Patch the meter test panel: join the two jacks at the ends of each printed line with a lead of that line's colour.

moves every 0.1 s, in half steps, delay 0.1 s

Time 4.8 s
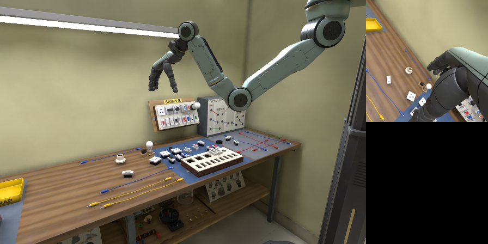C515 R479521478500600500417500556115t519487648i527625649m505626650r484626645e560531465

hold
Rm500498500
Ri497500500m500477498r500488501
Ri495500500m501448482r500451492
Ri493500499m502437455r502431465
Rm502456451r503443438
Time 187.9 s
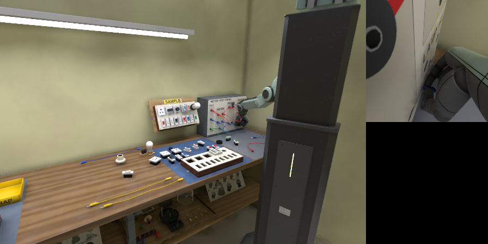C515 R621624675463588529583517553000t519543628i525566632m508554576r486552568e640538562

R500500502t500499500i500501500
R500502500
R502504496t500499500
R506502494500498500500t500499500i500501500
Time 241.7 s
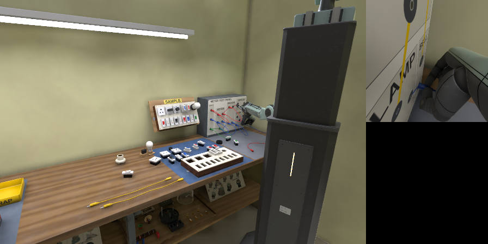C515 R640624684477589539586500552000t521543629i524567632m508554576r486552567e647567559

R500500498500500500500
R500502496t500499500i500501500
R502500494i500499500
R513488481t500497500i500501499
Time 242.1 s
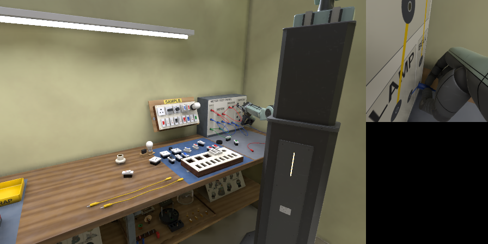C515 R640624684476589539585500552000t521542629i524569632m508554576r486552567e647568559

R525474467t500494500i499506499m500499503r500499502
R534462452500498500500t501493500i499509498m500499507r500499506
R542456442498496500500t501496500i499506499m500500507r500499506
R549462434496492498500t501500500m500500507r500499507
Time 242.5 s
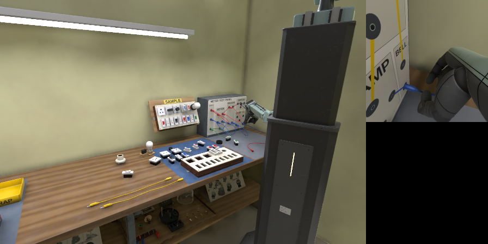C515 R646617676476589539585500553010t521536628i524576630m508553581r487550571e650574551

R563474425496484494500m500499506r500499506
R574486415494476492500t500497500i499504500m500500503r500498505
R582498410492470492500t500492501i499507500m500500502r500499503
R584508412492464492500t500492501i499507500m500500502
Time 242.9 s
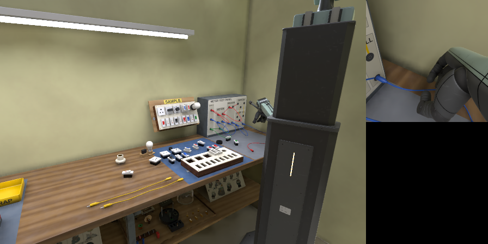C515 R660612658475591532577499564013t522534628i523579630m508553587r487548578e657583536

R584514416494460492500t500495500r500500501
R585518420494460492500
R585522422492460492500
R577528429492462492500
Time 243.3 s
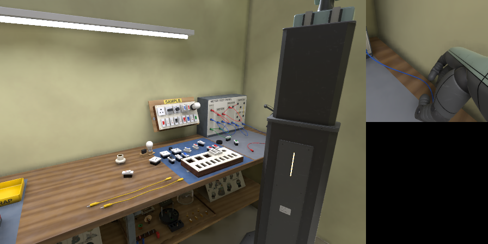C515 R678616639473594519555498584022t522528629i522585630m508553589r487548580e664588520

R552540450494470494500
R527546471496482496500
R510528490
R502508498
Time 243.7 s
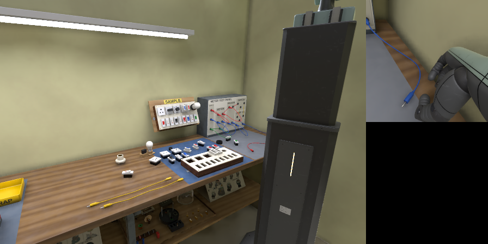C515 R688624628473596511538500593022t522528629i522585630m508553589r487548580e667589514

R498500500500500500500
hold
hold
R488506501500478504500
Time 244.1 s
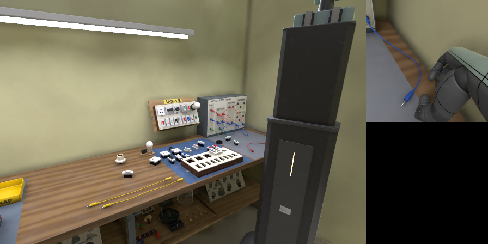C515 R688624628473596511538500593022t522528629i522585630m508553589r487548580e667589514

R474514501502454510500t500502499i500497499r500500499
R472522503503446512500t500501500i500499500r500500501
R474528505501448512500t500502500i500498500r500500499
R482536505500458510500t500501500i500500501r500500501
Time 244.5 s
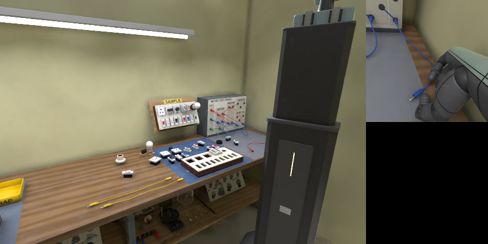C515 R682628629465594502507501600020t522529628i523583630m508553589r487548580e670588518

R488542503500468508500
R494538500500482506500
R498526500500492502500t500501501i500498500
R500514500500498500500t500504501i500494500r500500499
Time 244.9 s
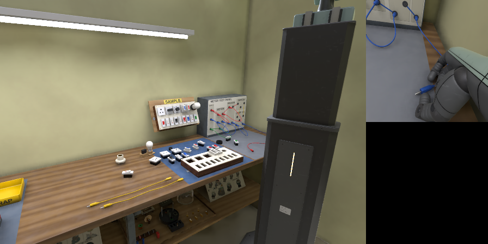C515 R679636629461592494486500599019t522530628i523583631m508553589r487548580e674586525

hold
Rt500504500i501495500
Ri501495500
Ri501495500
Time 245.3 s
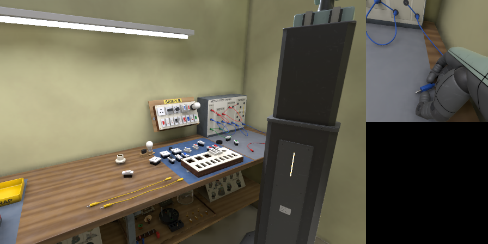C515 R680637629461592494485500599012t523534629i524576631m508553589r487548579e675586525

Rt499503500i500495500
Rt500499500i500499500
Rt500503499i501496498m500500499r500500499
R500502500t500506498i501494497m500500496r500500496
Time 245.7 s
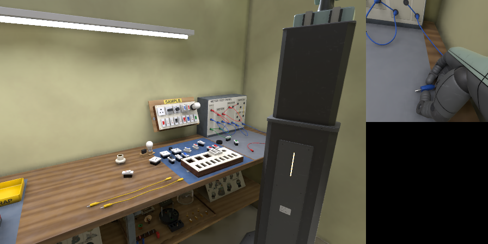C515 R680637629461592494486500599008t523535628i524572630m508553589r487548579e675586525

Rt500508498i501493497
Rm500500496r500500496
Rm500500496r500500497
Rt500502500i500498501m500500496r500500497
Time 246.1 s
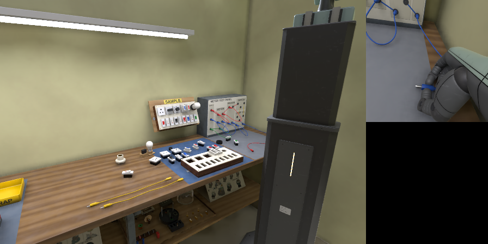C515 R680637629461592494486500599001t523540628i525567629m508553584r487548575e675586525

Rm500500496r500501497
Rm500500496r500501497
Rt500503499i501496499m500501497r500501498
Rt500504499m500501498r500501498
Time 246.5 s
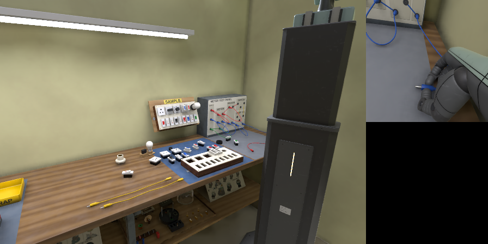C515 R680637629461592494486500599001t523540628i525567630m508553579r487549571e675586525

Rt500505498i501495498m500501498r500501498
Rt500506498
Rt500504499i500498499m500499502r500500502
Rt500501500i499503500m500500507r500499506
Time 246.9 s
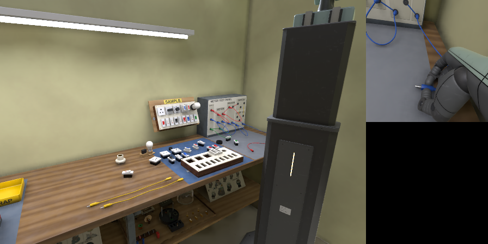C515 R680637629461592494486500599001t523540628i525566630m508554577r487550569e675586525

Rt500499500i499507500m500499512r500497508
Ri499507500r500498508
Rt499498501m500499505r500500505
Ri500501501m500500502
